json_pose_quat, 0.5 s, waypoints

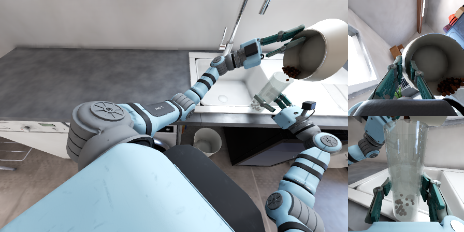R 592 46 998, 41 91 -6, 91 -41 0, 63. L 626 93 1197, 48 -68 55, -48 -73 -49, 18. Camera 69 52 1375, 38 40 -83, 73 -68 0
{"right": {"position": [0.592, 0.046, 0.998], "rotation": [0.374, -0.610, -0.394, -0.577], "gripper": 0.063}, "left": {"position": [0.626, 0.093, 1.197], "rotation": [0.147, 0.334, -0.337, 0.868], "gripper": 0.018}}

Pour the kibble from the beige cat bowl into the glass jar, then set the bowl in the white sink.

{"right": {"position": [0.591, 0.046, 0.998], "rotation": [0.374, -0.610, -0.393, -0.577], "gripper": 0.053}, "left": {"position": [0.619, 0.098, 1.195], "rotation": [0.145, 0.299, -0.315, 0.889], "gripper": 0.000}}
